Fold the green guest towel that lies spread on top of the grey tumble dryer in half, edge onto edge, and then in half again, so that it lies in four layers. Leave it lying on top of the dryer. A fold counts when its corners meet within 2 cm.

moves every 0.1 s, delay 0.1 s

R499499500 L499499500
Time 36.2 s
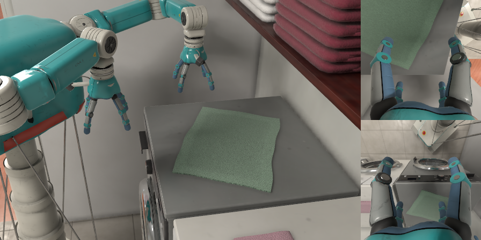C531 R450638480499600500558500582126t500427623i572500623m500572623r428500623e409595422 L509642549499600500443500418126t500573623i573500623m500427623r427500623e480597614

R499496500 L499496500
R499490501e501500501 L499490501e501496500
R499481501e501496502 L499481501e501489500
R499475501e501489502 L499475501e501484500
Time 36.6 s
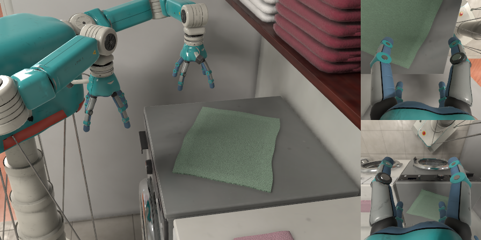C531 R450635480499600500558500582126t500427623i572500623m500572623r428500623e409594422 L509639549499600500443500418126t500573623i573500623m500427623r427500623e480596614

R499473500e501485503 L499472500e501483499
R500474500e501485503 L500474500e501484499
R500478500e501487502 L500478500e501485499
R499480500e500487501 L499480501e500484500
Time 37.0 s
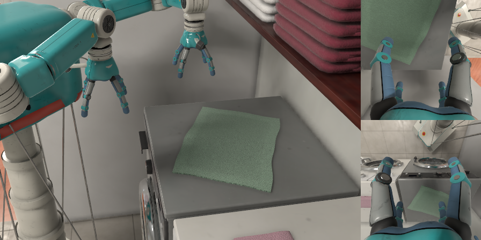C531 R450625480499600500558500582126t500427623i572500623m500572623r428500623e410588423 L509629549499600500443500418126t500573623i573500623m500427623r427500623e481589614

R499482501e500488501 L499482501e500485500
R499484501e501490502 L499484500e501487499
R499489500e500494501 L499489500e501489500
Re500499501 Le500494500
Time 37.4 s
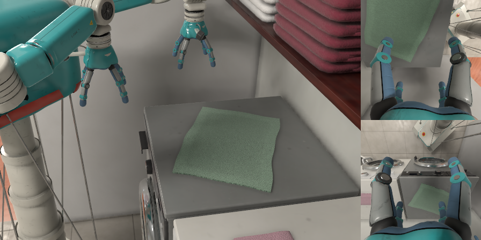C531 R450617480499600500558500582126t500427623i572500623m500572623r428500623e410583424 L509621549499600500443500418126t500573623i573500623m500427623r427500623e481582614

hold
hold
hold
hold
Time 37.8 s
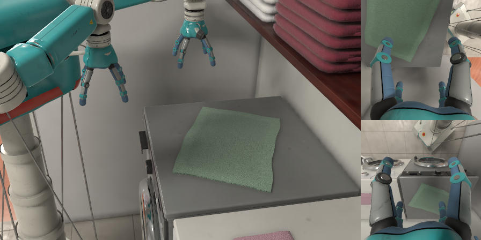C531 R450617480499600500558500582126t500427623i572500623m500572623r428500623e410583424 L509621549499600500443500418126t500573623i573500623m500427623r427500623e481581614

R502509485500500497500t500507500i493500500m500493500r507500500e493495483 L501512488500503497500t500492500i492500500m500508500r508500500
R505521470501500495500t500512500i488500500m500488500r512500500e484492467 L504527475500507495500t500488500i488500500m500512500r512500500
R506528460501500494500t500511500i489500500m500489500r511500500e481502463 L505535468500509494500t500489500i489500500m500511500r511500500
R506529459501500494500t500509499i490500499m500490499r510500499 L505536467500509493500t500491499i489500499m500511499r511500499
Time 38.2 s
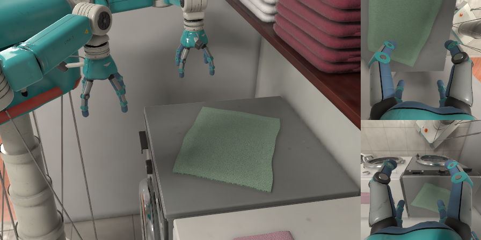C531 R452625469505600501558496582110t500438624i562500624m500562624r438500624e404582413 L511631540505600500436503423110t500562623i562500623m500438623r438500624e485588608

R505529461501500494500t500506500i497500500m500497500r503500500 L504536468499509492500t500494500i496500500m500504500r504500500
R505528461501500494500t500505500i496500500m500496500r504500500 L504535468499509492500t500495500i496500500m500504500r504500500
R505530459501500494500t500501501i495500501m500495501r505500501 L503536468500509493500t500501501i494500501m500506501r506500501
R506530459501500494500t500509501i476500499m500476499r524500499e475526477 L504536467500509493500t500490502i475500499m500525499r525500499
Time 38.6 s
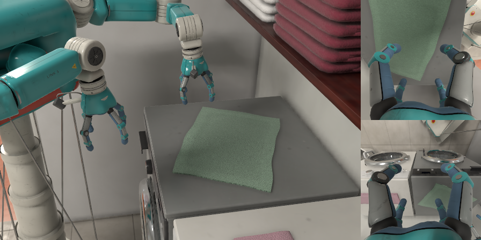C531 R454637454513599503557490582100t500444623i557500623m500557623r443500623e397589403 L512646527515599498428509431099t500556623i557500623m500443623r443500623e488597600

R506529460501500494500t500501500i497500500m500497500r503500500e474525479 L505536468499509492500t500499500i498500500m500502500r502500500
R506529460501500493500t500502499i497500499m500497499r503500499e475519481 L504536469499509492500t500497500i497500500m500503500r503500500
R505529460501501493500t500498499i509500499m500509499r491500499 L503537469499509493500t500502498i511500499m500489499r489500499
R505528460501501494500 L504535468499508493500t500501499
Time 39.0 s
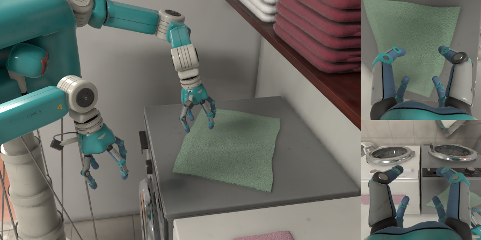C531 R457652434524597505556482581088t500447623i549500623m500549623r451500623e383600392 L515664511526596494420518443087t500553624i548500624m500452624r452500624e490611586

R505527463500500494500i505500500m500505500r495500500 L504532470500508493500
R504523468500500495500 L504527475500507494500
R502512482500500497500 L502516486500505496500i501500500m500499500r499500500
hold
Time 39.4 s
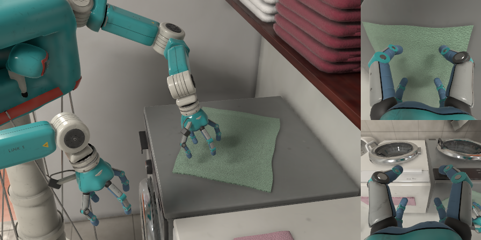C531 R458662421530595505555478581093t500447623i554500623m500554623r446500623e377605389 L517676500532594491417524450093t500554623i554500623m500446623r446500623e489617578

R499498501 L499499501499500500500
L499498502
hold
hold
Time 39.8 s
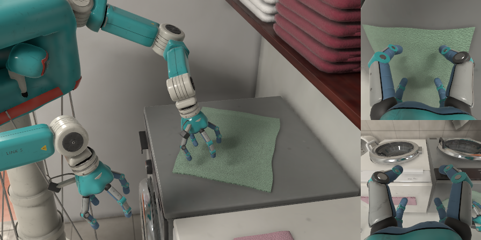C531 R459662421531595505554478581094t500447623i554500623m500554623r446500623e376606389 L517676500533594490416524451094t500554623i554500623m500446623r446500623e489617577

R500498502 L499498501
R499497502 L499497501
R499497501 L499497501
hold
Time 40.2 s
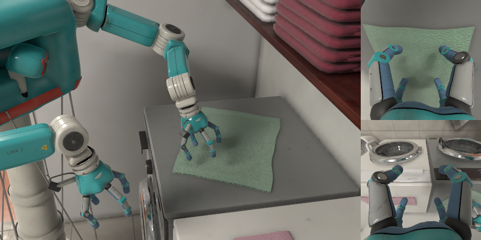C531 R459662421531595505554478581094t500447623i554500623m500554623r446500623e377606389 L517676500533594490416524451094t500554623i554500623m500446623r446500623e489617577

hold
hold
L498507498
L496515496500499500500
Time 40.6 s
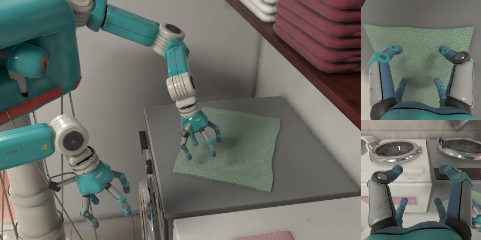C531 R459662421531595505554478581094t500447623i554500623m500554623r446500623e377605389 L517677500533594490416524451094t500554623i554500623m500446623r446500623e489618577

L495518495
L496515495
L497509497
hold
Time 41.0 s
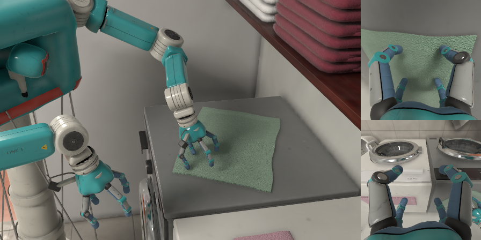C531 R459662421531595505554478581094t500447623i554500623m500554623r446500623e377605389 L515684498533594491417524450094t500554623i554500623m500446623r446500623e487621574

hold
hold
L499502500
L499504500
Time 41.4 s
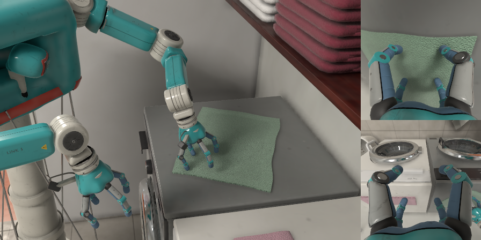C531 R459662421531595505554478581094t500447623i554500623m500554623r446500623e377605389 L515684498533594491417524450094t500553623i554500623m500446623r446500623e487622574

L499503501
hold
Lr501500501
Lt500501500
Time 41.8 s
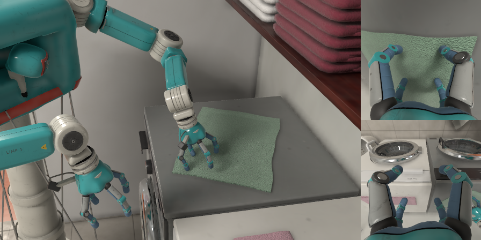C531 R458662421531595505554478581094t500447623i554500623m500554623r446500623e377605389 L515684498532594491417524450093t500553623i554500623m500446623r446500623e487622574

L499503499500499499500
R500498500 L497503490500497499500
L494503480500496500500
R500497499 L492503473500495500500t500502500
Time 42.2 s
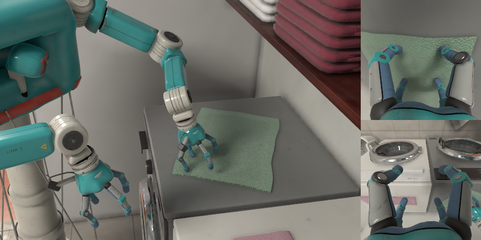C531 R458662422531595505554478581094t500447623i554500623m500554623r446500623e377605389 L514684495533594492418524448093t500552623i554500623m500446623r446500623e487622572

R500497498 L490503469499494499500t500503500
R500497499 L490502467499494499500
R501497499 L489503466500493499500
R501497499 L489503465500493499500t500503500e488507462
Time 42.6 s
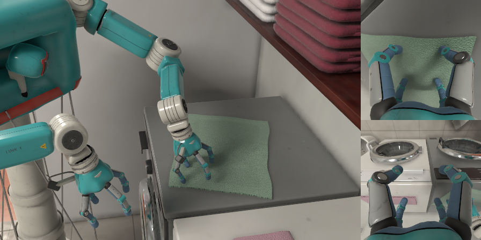C531 R459661421531595505554478581094t500447623i554500623m500554623r446500623e377605389 L510684480533594495423524440093t500553623i554500623m500446623r446500623e485624554

R500497499 L490502466499494499500t500504500
R500497499 L490502468499494499500r501500501
R500497499 L491503470500494499500
R500497499 L492503473500494499500
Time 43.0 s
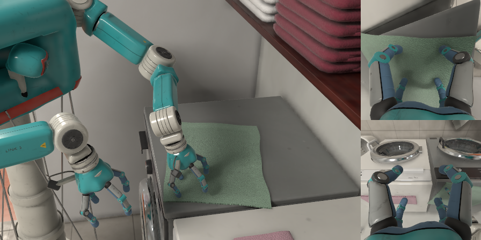C531 R459660420531595505554478581094t500447623i554500623m500554623r446500623e377604389 L506684467534594498429524434094t500553623i554500623m500446623r446500623e480624539

L492500478499495499500
L494489492
L497478507
R503498504500500499500 L499475523t500500501
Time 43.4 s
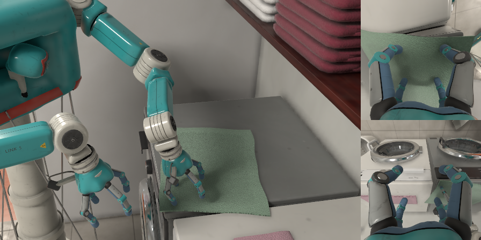C531 R459660420530595505554478581094t500447623i554500623m500554623r446500623e376604389 L504681462534594499432524431096t500556623i554500623m500446623r447500624e478623534

R506498507501500498500 L499480536500500499500t500498500r499500499
R510499511501501497500 L501486545500499498500e513504545
R513500513500501496500 L503489549500499497500
R516500516500501495500 L504491551500500497500t500499500
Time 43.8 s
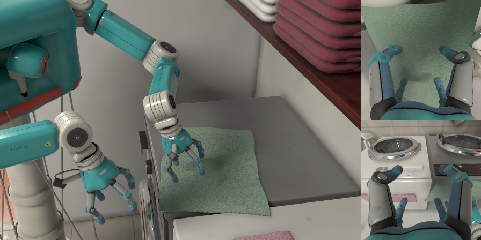C531 R464660424534594506554475580094t500447623i554500623m500554623r446500623e380605391 L505673481537593499433526430094t500554623i554500623m500446623r446500623e485623554

R518499517501501495500 L503493551500500497500
R520500520501501494500 L502496551500500497500
R524502523501502493500 L502498551501500497500
R529506529501502492500 L502499549501500498500
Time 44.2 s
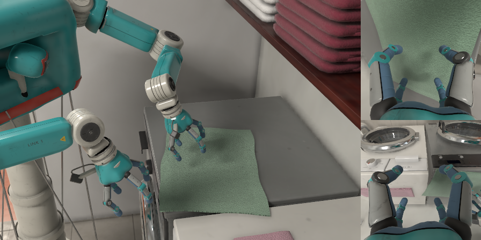C531 R472661431541591506553471579094t500447623i554500623m500554623r446500623e384607395 L507672500541591499434529431094t500554623i554500623m500446623r446500623e488621571

R534509532501502490500 L502500547500500498500e494493545
R535511534501503490500 L501501543500500498500e492493542
R535512534501503490500 L501501540500500498500e491491538
R535512533501502490500 L501500538
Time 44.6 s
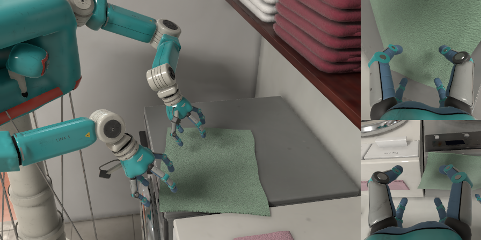C531 R487665445553584506552462577094t500447623i554500623m500554623r446500623e393613406 L508673520544590499435531431094t500554623i554500623m500446623r446500623e486618591

R534513533501502490500 L501500536500500498500
R533513532501502490500 L501501534
R529511528501502491500 L500501531500500499500
R517506517 L500500519
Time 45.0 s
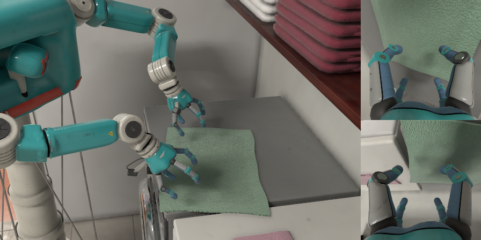C531 R504672460566575505547453574094t500447623i554500623m500554623r446500623e404618428 L509674537546589499435532431094t500554623i554500623m500446623r446500623e481610608

R505501505500501498500 L500499506
R500499499
hold
hold
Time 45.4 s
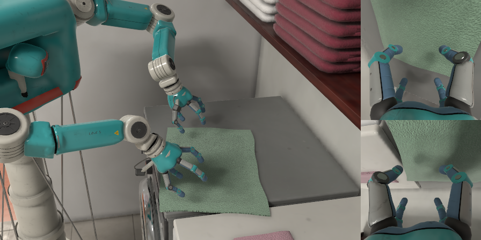C531 R506672461568574504547452574094t500447623i554500623m500554623r446500623e405618431 L509674538546589499436532431094t500554623i554500623m500446623r446500623e480610610

hold
R499505500 L499504500
R499511500 L499511500
R499514501 L499515501
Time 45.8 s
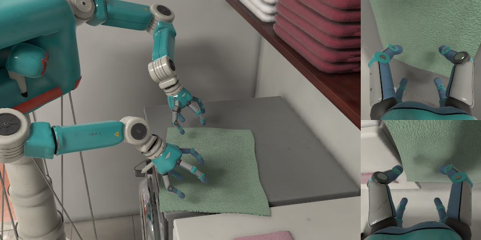C531 R506674461567574504547452574094t500447623i554500623m500554623r446500623e404619431 L509675538546589499436532431094t500554623i554500623m500446623r446500623e480610610

R499515501 L500515501
R499514501 L499514501
R499512500 L499512501
R499506500 L499507501500500499500
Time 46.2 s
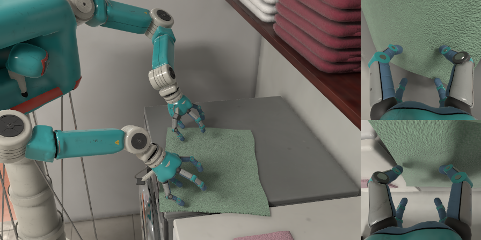C531 R506681461567574504547452574094t500447623i554500623m500554623r446500623e404621434 L509682538546589499436532431094t500554623i554500623m500446623r446500623e479614609

hold
hold
hold
hold
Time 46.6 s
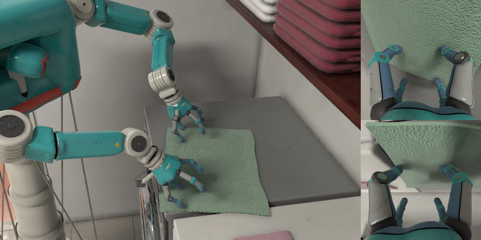C531 R506682461568574504547452574094t500447623i554500623m500554623r446500623e404622435 L509683538546589499436532430093t500553623i554500623m500446623r446500623e479615609

R499502501 L500503500t500501500
R500504501 L500505500
R500503501 L499505501
Lr500500501
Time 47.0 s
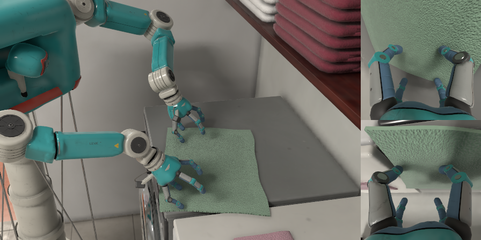C531 R505683461568574504547452574094t500447623i553500623m500554623r446500623e404623436 L509683538546589498436532431093t500552623i554500623m500446623r447500623e479615608

Lt500502500
hold
R500501500 L498505501t500503500
R497501500500499502500t500499500 L489504502501498500500
R494502500500498503500i501500500 L478503502500495500500
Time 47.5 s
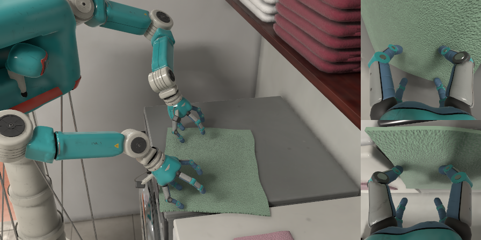C531 R505683461567574505547452574093t500447623i553500623m500554623r446500623e404622436 L509683538546589499436532430093t500552623i554500623m500446623r448500623e479616608

R491502500499497504500 L471503502500494500500t500504500r497500500
R489502500499496505500i503500500 L468502503500493500500r496500500
R489502500499496505500t500498500 L467502502501493500500t500505500r495500500
R490502500499496505500 L467502502501493500500r494500500
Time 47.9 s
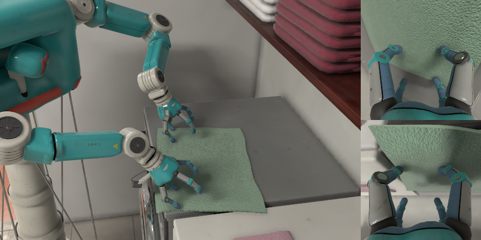C531 R502683461562578507546456577093t500447623i552500623m500554623r446500623e403622433 L497683539546589503443532424093t500553623i554500623m500446623r450500624e477620608

R490502500499496505500t500498500i504500500 L469502502500493500500r494500500
R491500500499497504500t500497500i505500499e500496494 L473501502501494500500r493500499
R494490500e501493491 L483492501501497500500
R498481500 L493482501r493500499
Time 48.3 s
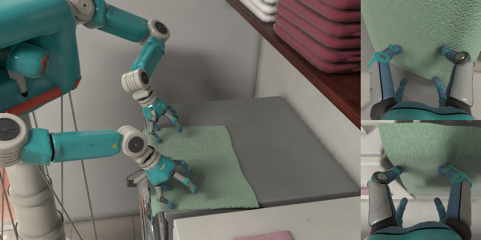C531 R498683462557582509545459579094t500446623i554500623m500554623r446500623e403620429 L486683540545589507450532420095t500555623i554500623m500446623r447500623e475625606

R499484501t500500499i501500500 L499484501t500500499r498500500
R499493500t500501500i498500501 L499493501t500498500r502500500
Lt500497500r504500500
Rt500501500
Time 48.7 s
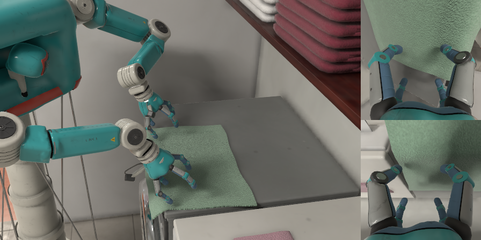C531 R498679462557582509545459579095t500445623i556500623m500554623r446500623e403619428 L485678540546589508450533420096t500556623i554500623m500446623r443500623e476623607

R500498501t500501500i499500500
hold
hold
L500499499
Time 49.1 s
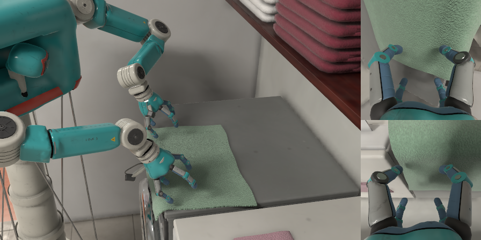C531 R498679462557582509545459579094t500446623i554500623m500554623r446500623e403619428 L485678540546589508450533420094t500554623i554500623m500446623r446500623e476623606

hold
hold
hold
hold
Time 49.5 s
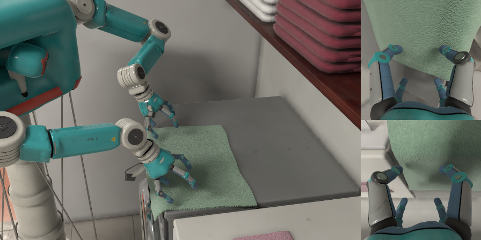C531 R498679462557582509545459579094t500446623i554500623m500554623r446500623e403619428 L485678540546589508450533420094t500554623i554500623m500446623r446500623e476623606

R482503501t500498500i502500500m500502500r498500500 L481501494501500497500t500502500i502500500m500498500r498500500e501512487
R465506501500500499500t500489500i511500500m500510500r490500500 L464504487501500493500t500510500i510500500m500490500r490500500e505519470
R460508500501500498500t500481500i519500500m500519500r481500500 L459505484501500491500t500514500i514500500m500486500r486500500e508519461
R463508501501500498500 L462505485501500492500e512511453
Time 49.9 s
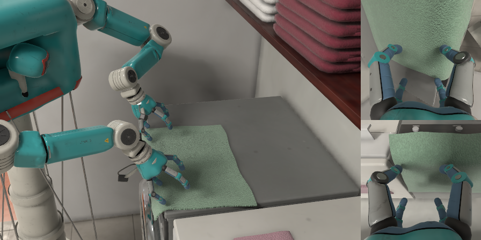C531 R488681462558581509545459579106t500440623i560500624m500559624r441500624e396624418 L476680536552585509452537420105t500560623i559500623m500441623r441500623e478629596

R472512502 L472509490501500495500e513503455
R484516501500500499500 L484513495501500497500e508501470
R494521500 L493520499e503500483
R499524501 L498525500500500500500e503498488
